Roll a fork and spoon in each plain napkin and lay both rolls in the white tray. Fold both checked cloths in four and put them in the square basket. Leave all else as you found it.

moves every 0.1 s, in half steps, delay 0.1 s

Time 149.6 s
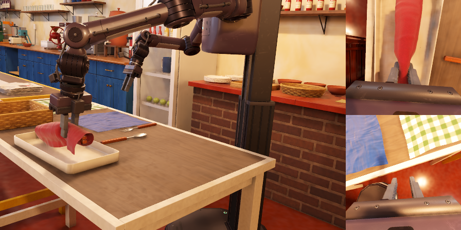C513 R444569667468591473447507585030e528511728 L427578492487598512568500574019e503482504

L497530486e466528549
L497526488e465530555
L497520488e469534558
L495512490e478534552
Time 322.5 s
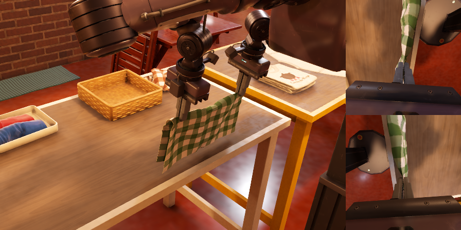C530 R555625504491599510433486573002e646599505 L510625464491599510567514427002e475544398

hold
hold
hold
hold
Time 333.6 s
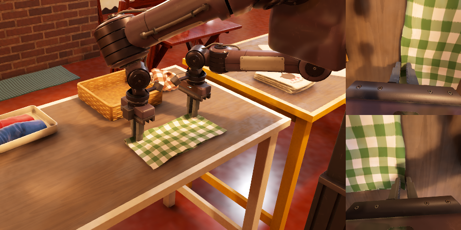C530 R523665540499600501432498574013e608598506 L478666499499600501567502426013e478563431

R500504504 L498502504
R498504506 L498502506
R496504508 L496502508
R494504510 L494502510
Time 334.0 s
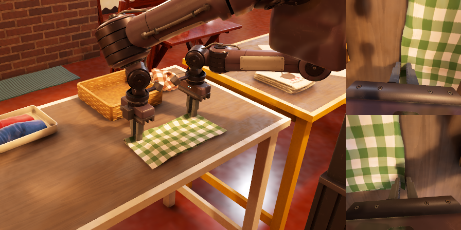C530 R523665540498600502432497574013e608598507 L478666500498600502567503426014e478563432

R494504510 L494502510
R496504508 L494502508
R496504508502500502500 L494502508
R498504506 L496502506
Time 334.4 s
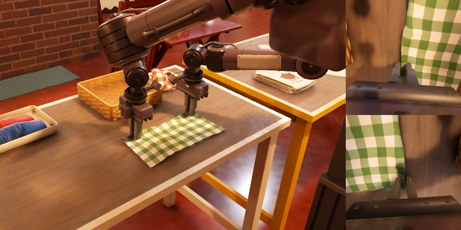C530 R521665542498600502432497574014e606597508 L476666501498600502567503426014e478563433

R500504506 L496502504
R500504504
L500502502
hold
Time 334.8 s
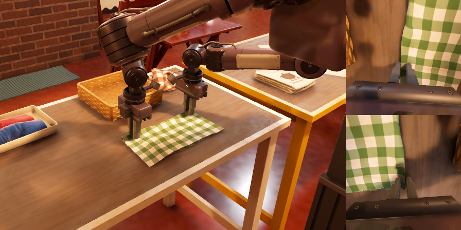C530 R520665543498600503432497574013e605597509 L476666502498600502567503426014e479563434

hold
R500504504 L498502504
R498504508 L496502506
R494504510 L492502510
R492504512 L490502512
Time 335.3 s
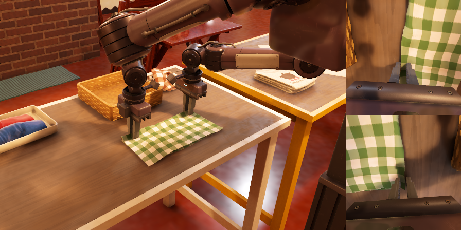C530 R520665544498600503433497574014e605597509 L475666503498600502567503426014e479563435

R492504514 L490502514
R492504514 L490502514
R494504510 L492502510
R496504508 L496502506
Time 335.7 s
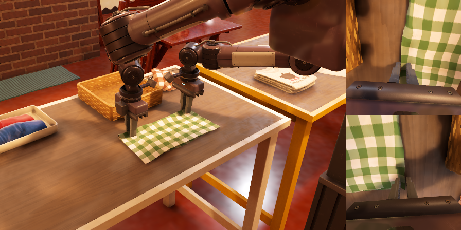C530 R517665546498600503433497574014e602596511 L473666505498600502567503426014e479563438

L498502504
hold
hold
hold
R502494500 L500492500
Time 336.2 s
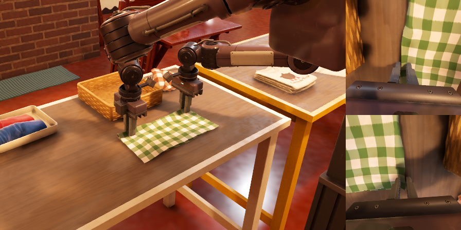C530 R517665547498600503433497574013e601595511 L472666506498600502567503426014e479563439

R502484500 L502480500
R504472496 L502470502
R508464488500502500503 L504464502502502500503e490482498
R513468474500514504500 L508468504502514498500
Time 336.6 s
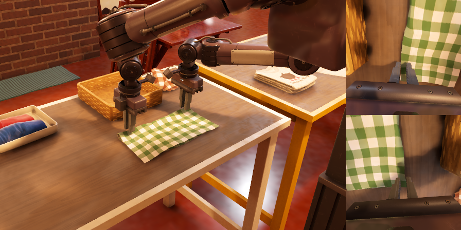C530 R517661547498600503433496574013e602596511 L472661507498600503567503426013e478561438

R515474465500526506505 L510474506502526496505
R520482457500532506500 L512480510504532494500
R520486455500534506503 L510484512504534494508
R520486451498532506500 L512486512504534494500
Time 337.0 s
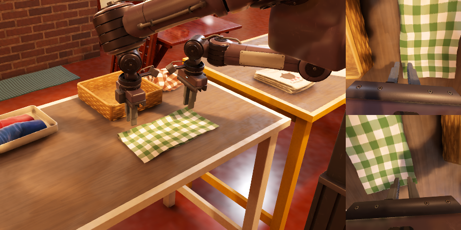C530 R520656538494600503449494586021e608598506 L473656509502600505551503414021e476558437

R520486451498532508500 L512486512504532494503
R522486451500532508500 L512484512504532496500
R522486449500532506505 L512484512504532496500
R522486451498532506500 L514484512504534494500
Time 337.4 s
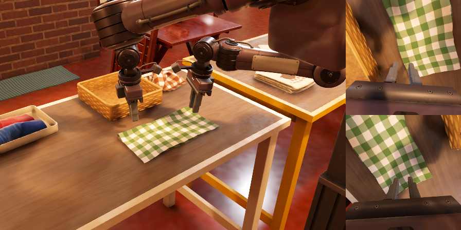C530 R524653527489599505472492596026e616601502 L475653511508599507528505404024e476556438

R520486451498532508503 L512484512502534494505
R520488453500532508500 L512486512502532494500
R518490455500532506500 L514490510504532494500
R507494460498532504500 L516494511502532496500
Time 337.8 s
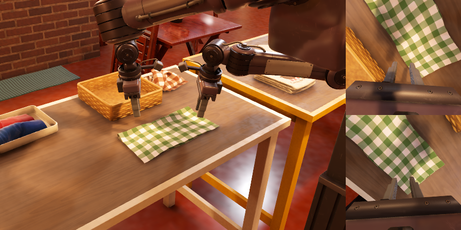C530 R528651516485599507497492600029e624601502 L478651514514599506503506400029e476554441

R497500464496532502500 L518498511500532500500
R491508470496532502500 L522506511498534500500
R485510475498534502503 L524510509496534502503
R481510477498534502500 L524510511498534502500
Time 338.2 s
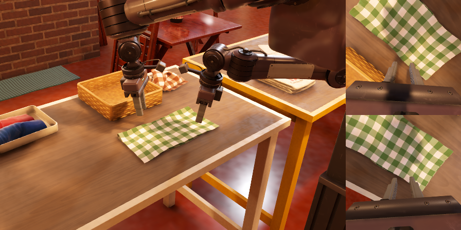C530 R526651509486599509522494597029e624601504 L481651516516599502478506403029e477553447

R483512477498532502504 L524512511498532502504
R483512475498532502500 L524512509498532502500
R483510475496534502505 L526510511498534502505
R483510475496534502500 L524510511496534502500
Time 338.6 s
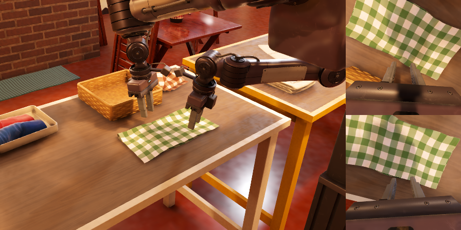C530 R522654504487599511547496588034e617601503 L486654519515599496454504411034e480554454

R485510477498530502500 L522510509496530502500
R490506488498518502500 L516506505498518502500
hold
R504500498500500500500e506500510 L502498500
